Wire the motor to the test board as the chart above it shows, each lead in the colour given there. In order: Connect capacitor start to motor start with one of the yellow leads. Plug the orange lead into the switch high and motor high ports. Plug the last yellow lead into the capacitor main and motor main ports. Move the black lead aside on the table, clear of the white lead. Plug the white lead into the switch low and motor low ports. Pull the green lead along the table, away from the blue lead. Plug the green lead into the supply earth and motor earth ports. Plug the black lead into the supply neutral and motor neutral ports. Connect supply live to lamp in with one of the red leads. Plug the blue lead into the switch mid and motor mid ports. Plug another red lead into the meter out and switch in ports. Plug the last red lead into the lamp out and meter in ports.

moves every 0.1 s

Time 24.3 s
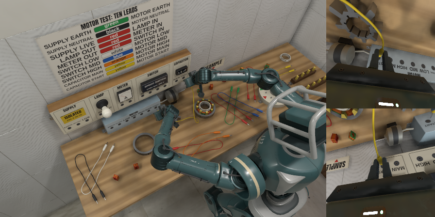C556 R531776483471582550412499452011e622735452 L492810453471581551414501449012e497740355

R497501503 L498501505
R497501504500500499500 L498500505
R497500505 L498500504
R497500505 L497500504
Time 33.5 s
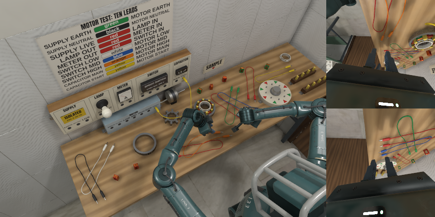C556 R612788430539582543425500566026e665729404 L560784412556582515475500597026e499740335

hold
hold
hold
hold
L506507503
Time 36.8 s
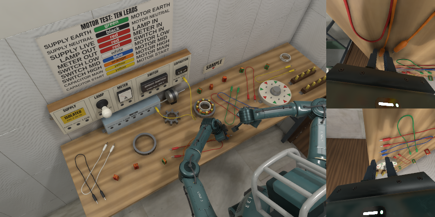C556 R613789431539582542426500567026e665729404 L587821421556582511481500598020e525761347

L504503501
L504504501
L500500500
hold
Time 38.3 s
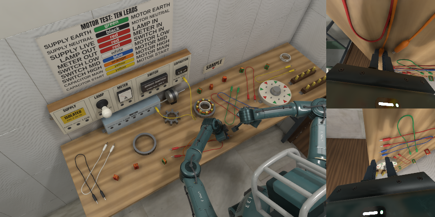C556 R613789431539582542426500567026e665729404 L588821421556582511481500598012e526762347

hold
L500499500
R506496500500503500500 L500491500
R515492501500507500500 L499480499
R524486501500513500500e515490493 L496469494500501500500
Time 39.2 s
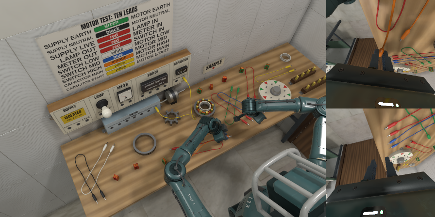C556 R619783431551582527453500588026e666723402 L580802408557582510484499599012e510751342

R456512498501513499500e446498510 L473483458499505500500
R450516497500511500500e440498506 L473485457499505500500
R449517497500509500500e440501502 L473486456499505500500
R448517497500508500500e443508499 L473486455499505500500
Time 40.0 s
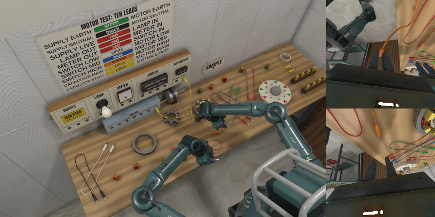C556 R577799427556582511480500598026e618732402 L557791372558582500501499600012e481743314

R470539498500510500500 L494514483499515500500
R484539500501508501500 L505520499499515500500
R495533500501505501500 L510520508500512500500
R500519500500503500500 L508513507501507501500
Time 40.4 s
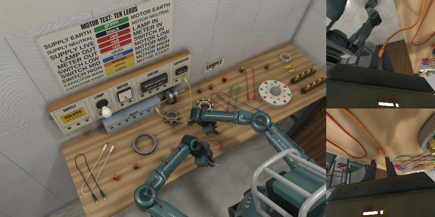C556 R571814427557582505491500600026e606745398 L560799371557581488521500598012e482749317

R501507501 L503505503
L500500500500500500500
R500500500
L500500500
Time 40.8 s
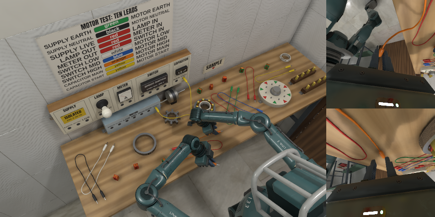C556 R571814427558582504492500600026e606747398 L560799372556582488521500598012e483749318

R500502501500498501500
R500504501500496501500
R501505502500495500500e501497500
R501505502500495500500
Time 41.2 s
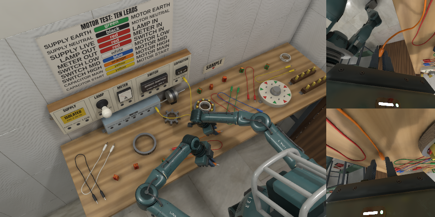C556 R571816427557582508486500599026e606746398 L560799372556582488521500598012e483749318

R500506502500495500500
R501506502500495500500
R501505501500496500500
R502504501500497500500
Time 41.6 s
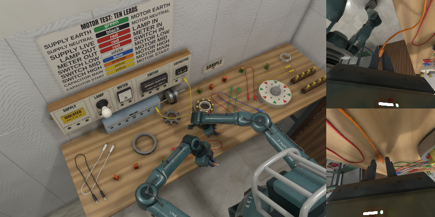C556 R571818428556582512480500598026e607746398 L560799372556582488521500598012e483749318

R503505501500498500500
R504505502
R504504501500499500500
R504504501
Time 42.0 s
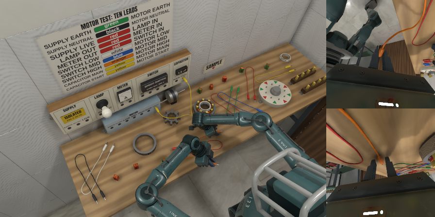C556 R573820429556582513478500597026e608747399 L560799372556582488521500598012e483749318

R504503501
R504504501
R504503501
R504503501
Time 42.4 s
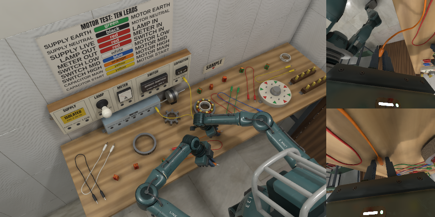C556 R574821429556582513478500597026e609747400 L560799371556582488521500598012e483749318

R500500500
hold
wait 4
R500500500500500500474
hold
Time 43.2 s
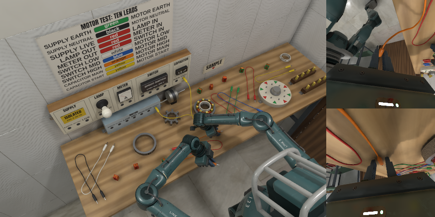C556 R574821429556582513478500598025e609747400 L560799372556582488521500598012e483749318

hold
hold
hold
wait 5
R500499500
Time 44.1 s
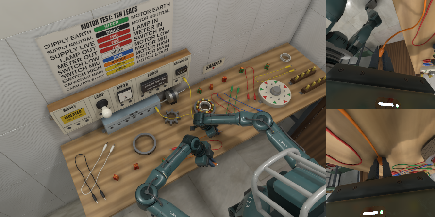C556 R574821429556582513478500598011e609747400 L560799372556582488521500598012e483749318

R500492500 L500497500
R500483500 L500494500
R499471499500499500500 L498489500500499500500
R497461498500497500500 L496485499500497500500
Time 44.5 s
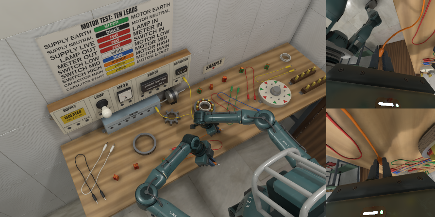C556 R574814429556582513477500597011e611743400 L559797372557582488521500598012e483748318

R491458495500492500500 L489482498500490500500
R484460491500487500500e497471494 L481482496500483500500
R478463487500482500500e494473492 L473482495500478500500
R475465485500479499500e492476490 L469481495500475500500
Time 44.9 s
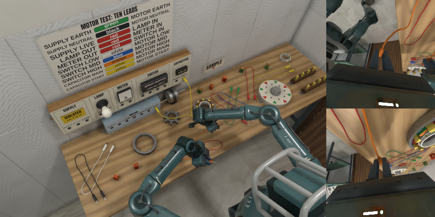C556 R568797425552582523460499591011e611732399 L552789370558582501498500600012e477743308

R473469485500477499500 L467482494500472500500
R471471484500476500500 L465483493500471500500e485487452
R470474483500475500500 L463484493500470500500
R470477482500475500500 L462485493500470500500
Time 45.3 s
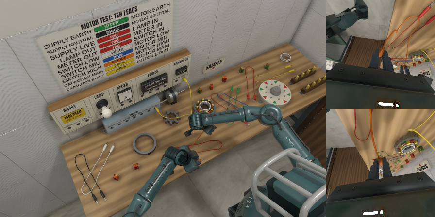C556 R556784418541582540430499571011e607723394 L537781367552582525457500590012e471738288

R469482481500474500500 L461488492500469500500
R469484481499474500500e492486489 L461489491500469500500
R469486480500475500500 L461489490500469500500
R469488480500475500500 L461489490500469500500
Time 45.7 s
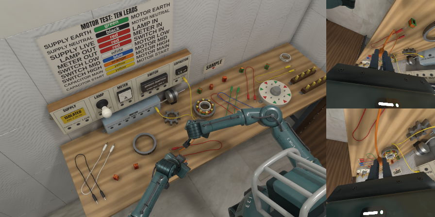C556 R542777410523582553408500540011e603718389 L520776363535582546421500561012e470737270

R469490479500474500500 L460491490500469500500
R469490479499474500500 L460491489500469500500
R469491478500475500500e494494492 L460491489500469500500
R469491478500475500500e494494492 L460491488499469500500
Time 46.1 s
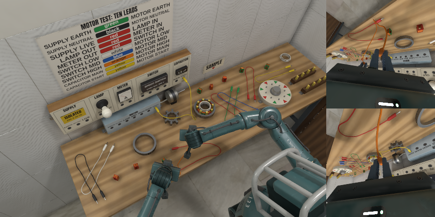C556 R531773401504582557400500507011e600716386 L505773359514582556403500525012e472739257

R468491478500474500500e494496493 L460492487499469500500
R468492478499474500500e495498494 L460491487500469500500
R469491477499475500500 L461490487500469500500
R469489476500475500500 L460489486500469500500
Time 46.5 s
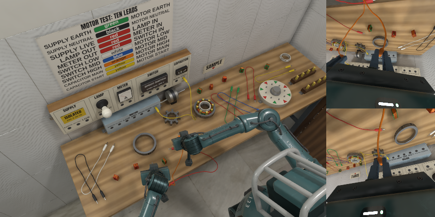C556 R515768390480582554406500465011e598714383 L486768353485582555404500474012e473740252

R469487476500474500500 L460487485500469500500
R470485476500474500500 L461484485500470500500
R475476480500479500500 L468476487500475500500
R482468486500485500500e498491491 L477468491500481500500e499486509
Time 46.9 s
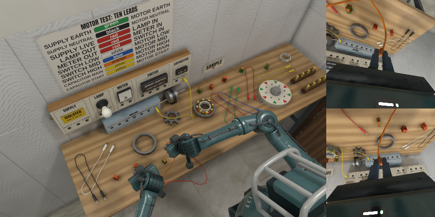C556 R503761380463582544424501434011e595715380 L470761346464582544423501436012e473738252

R490468492499492501500e500488492 L488467495499489501500
R497474497500497501500 L496473498
R500484500 L500485500500500500500
L500495500
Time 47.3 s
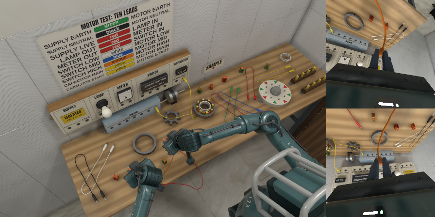C556 R501750378459581541430500429011e595711378 L467750345459582540429500429012e473733255

hold
L500500500
hold
hold
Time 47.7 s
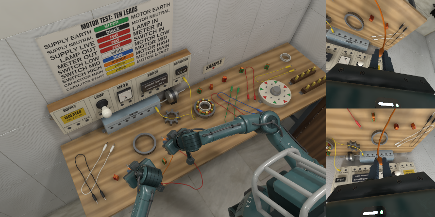C556 R501750378459581541430500429011e595711378 L467750345459582541429500429012e473733255

hold
hold
hold
hold
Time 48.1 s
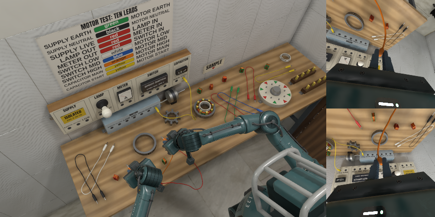C556 R501750378459581541430500429011e595711378 L467750345459582541429500429012e473733255

hold
hold
hold
hold
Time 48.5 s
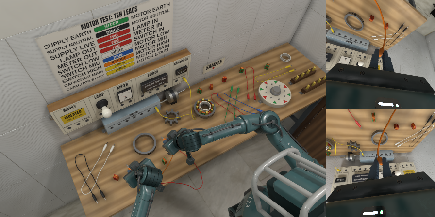C556 R501750378459581541430500429011e595711378 L467750345460582541429500429012e473733255

hold
hold
hold
hold
hold
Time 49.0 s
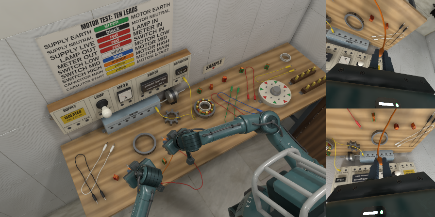C556 R501750378459581541430500429011e595711378 L467750345459582541429500429012e473733255

R505500504500501500500 L504500506
R512500509500502500500 L510500512500501500500
R519500516499503500500 L516500519500503500500
R524500519499504499500 L520500524500505500500
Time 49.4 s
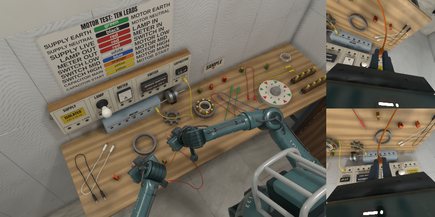C556 R507750383460582542427499432011e599710381 L471750351461582542427500431012e472731259

R526500521500504499500 L522500527500505500500
R526500521500504500500e523495514 L522500527500504500500
R526500522500505500500 L522500527500504500500
R525500521500505499500 L521500527500505500500e503487526
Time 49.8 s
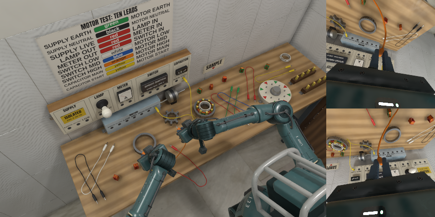C556 R518750392463582544423500436011e609709388 L481750363464582544423500436012e472727271

R524500522500504499500 L520500528501505500500
R524500522500504500500 L520499528501504500500
R523500523500505500500 L519500529500504500500
R522500523500505499500 L518500530500505500500
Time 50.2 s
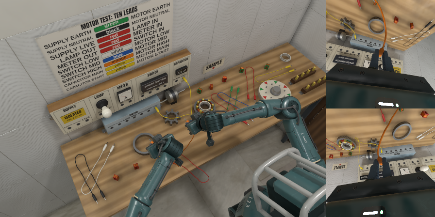C556 R528750402467582547419500442011e618709393 L489750375466582546419500441012e474723283

R521501524500505499500 L517500529500505500500
R521501524500505500500e520500507 L517500529501505500500
R521500524500505500500e520499506 L517500530501505500500
R520499523499505500500e518501506 L516500529500505500500
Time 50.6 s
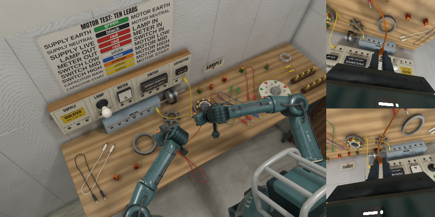C556 R537750413470582549415500448011e626709397 L496750388470582549415500447012e477721295

R516500519e514502505 L513500524500504500500
R512500514500502500500 L509500517
R506500507501502500500 L504500508500501501500
hold
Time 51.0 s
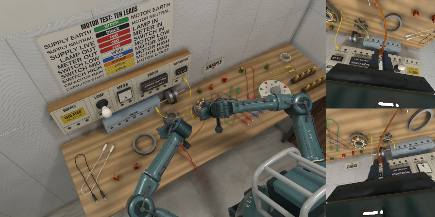C556 R541750418472582550413500451011e631710398 L500750394471582549413499450012e480720302

L500500500
hold
hold
hold
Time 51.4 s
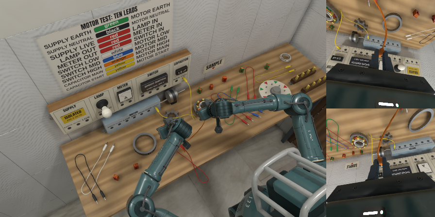C556 R541750418472582550413500451011e631710398 L500750394471582549413499450012e480720302

hold
hold
hold
hold
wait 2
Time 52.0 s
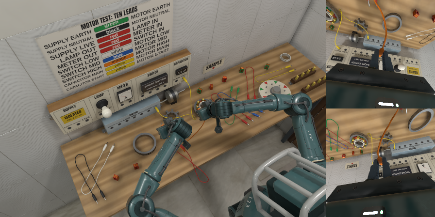C556 R541750418472582550413500451011e631710398 L500750394471582549413499450012e480720302

B504500500
B516500499
B532500499
R499502503 B545499498
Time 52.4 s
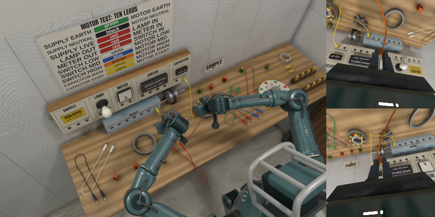C556 R537750425472582550413500451011e628710404 L496750402471582550413499450012e477720308

B552499498
B551500498
B543500498
B528500498
